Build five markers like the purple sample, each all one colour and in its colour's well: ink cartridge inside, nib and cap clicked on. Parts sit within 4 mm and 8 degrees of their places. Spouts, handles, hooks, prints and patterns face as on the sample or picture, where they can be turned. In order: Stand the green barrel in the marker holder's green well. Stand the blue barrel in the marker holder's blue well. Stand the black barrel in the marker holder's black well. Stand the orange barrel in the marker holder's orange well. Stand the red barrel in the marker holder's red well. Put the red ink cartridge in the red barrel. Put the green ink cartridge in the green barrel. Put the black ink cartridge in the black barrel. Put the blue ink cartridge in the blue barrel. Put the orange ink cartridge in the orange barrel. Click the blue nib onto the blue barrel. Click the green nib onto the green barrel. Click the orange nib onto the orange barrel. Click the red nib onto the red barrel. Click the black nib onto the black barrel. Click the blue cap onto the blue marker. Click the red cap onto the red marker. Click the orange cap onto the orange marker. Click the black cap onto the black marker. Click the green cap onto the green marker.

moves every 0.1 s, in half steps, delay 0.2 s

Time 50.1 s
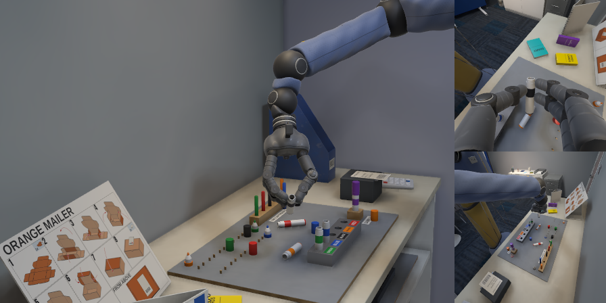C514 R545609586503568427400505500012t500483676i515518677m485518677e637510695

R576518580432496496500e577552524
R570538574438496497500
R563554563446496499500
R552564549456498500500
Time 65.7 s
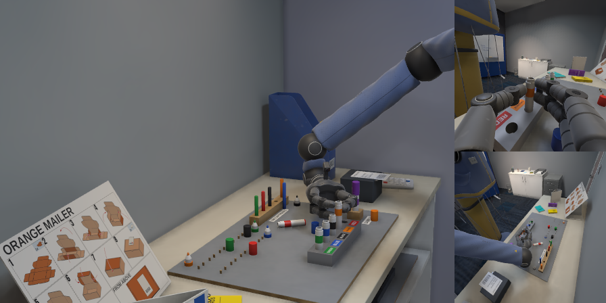C514 R575633621508504400400501492012t500482676i515517678m485517678e654542695

R502498496
R502506496
R502514496
R502516496
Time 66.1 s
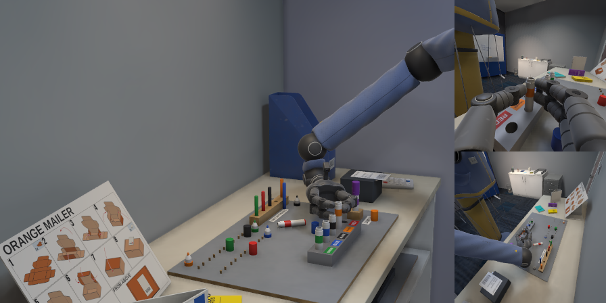C514 R575633621508504400400501492012t500482676i515517678m485517678e654542695

R502514496t500505499i500496499m500496499
R502506496t500502500i500499500m500499500
R502500496t500499500i500501500m500501500
R502498496t500498500i500502500m500502500
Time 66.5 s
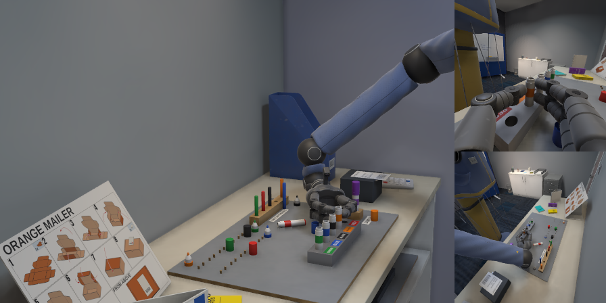C514 R575637621508504400400502492012t500482676i515517678m485517678e652544693

R502498496t500497500i500503500m500503500
Rt500496500i500505500m500505500
Rt500494500i500506500m500506500
Rm500505500
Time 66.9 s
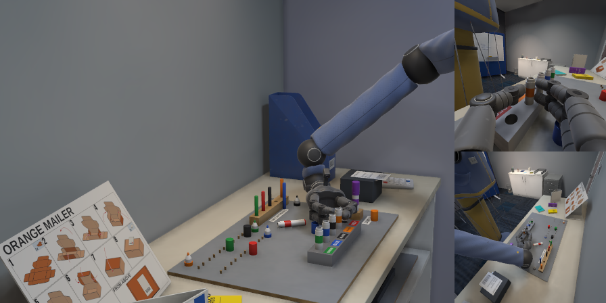C514 R575637621508504400400501492017t500479677i515520678m485519678e652544693

hold
Rt500498500
R502488504
R501474518
